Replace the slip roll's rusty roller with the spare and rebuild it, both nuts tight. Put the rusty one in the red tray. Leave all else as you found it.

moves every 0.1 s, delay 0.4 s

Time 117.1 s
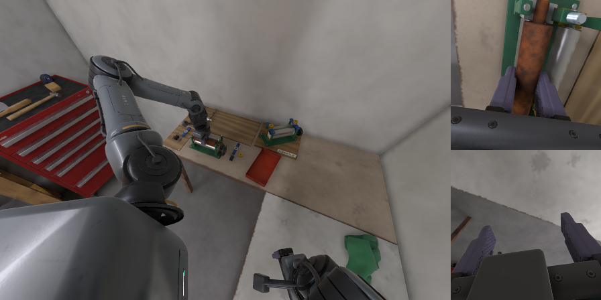C552 R538630243500600499514499401094e540513183 L470668398506599513541486590029e416553358 E582552

L529478490498512500500
L540491486498516500500
L546498484498518500500
L546499484498519500500
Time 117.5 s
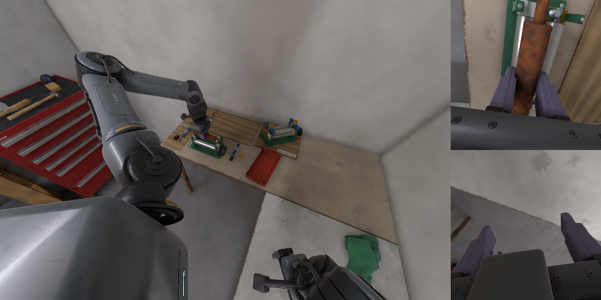C553 R541630241500600499514499401094e542513181 L474656396506599513543486589029e416550353 E582552

L545500484498519499500
L545500484498518499500
L545500484499518499500
L546500484499519498500
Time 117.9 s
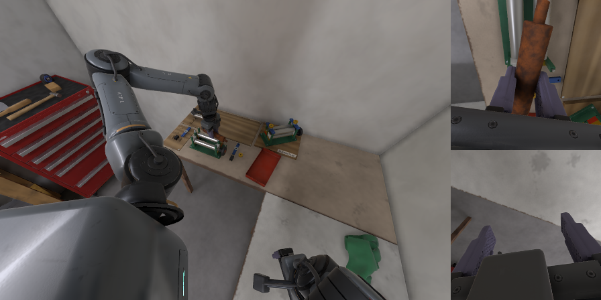C553 R541630241500600499514499401094e542513181 L490650390508599508562489578029e423551358 E582552

L545500484498519498500
L545499484498518498500
L546499484499518498500
L545500484499518498500
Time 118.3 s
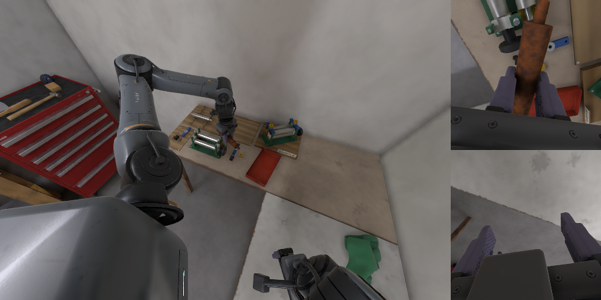C553 R541630241500600499514499401094e542513181 L509652383510599503581490557029e436556365 E582552

L543501485499518497500
L540502486500518497500
L535506488500519497500
L531510489500519497500
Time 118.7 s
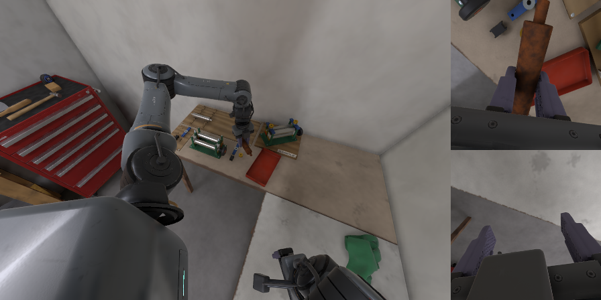C552 R541630241500600499514499401094e542513181 L529652376512599497594489532029e450565370 E582552

L525514492501518497500e524510499
L521516493502518497500
L516519495502518497500
L511523496502518498500
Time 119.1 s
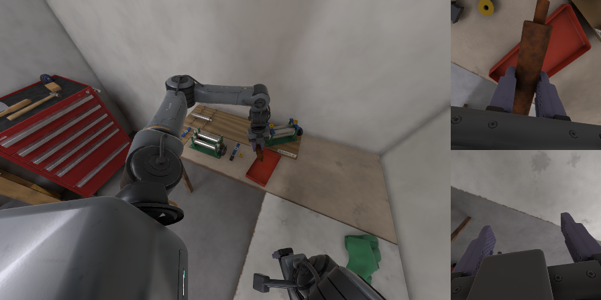C552 R541630241500600499514499401094e542513181 L547655369515599492599486504029e465575371 E582552

L507527498503518498500
L505527499503518498500
L502523501502515498500
L500518501502511498500
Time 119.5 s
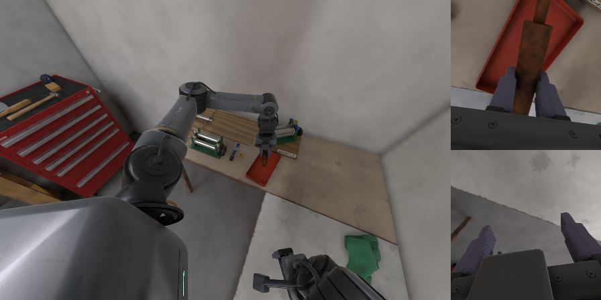C552 R541630241500600499514499401094e542513181 L556664365516598490595482476029e474580370 E582552

L499508501501506499500
hold
hold
L501497501
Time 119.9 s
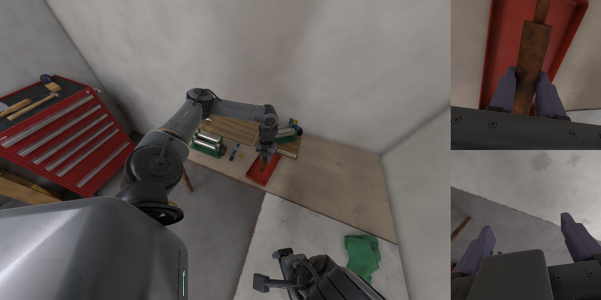C552 R538630243500600499514499401094e540513183 L556676366516598490585481452029e475584371 E582552

hold
L501502501
L501511501
L500516500500501500500
